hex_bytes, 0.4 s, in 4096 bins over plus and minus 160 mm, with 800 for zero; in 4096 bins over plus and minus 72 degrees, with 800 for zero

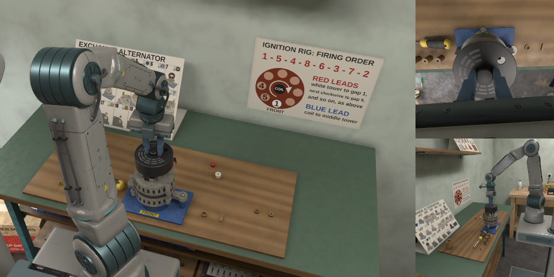R -114 847 890, 0 100 0, 98 0 -20, 27. Base. Camera 1087, 3 67 74, 100 -4 0

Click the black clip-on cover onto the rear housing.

7F57FA876800800800DFC800800800
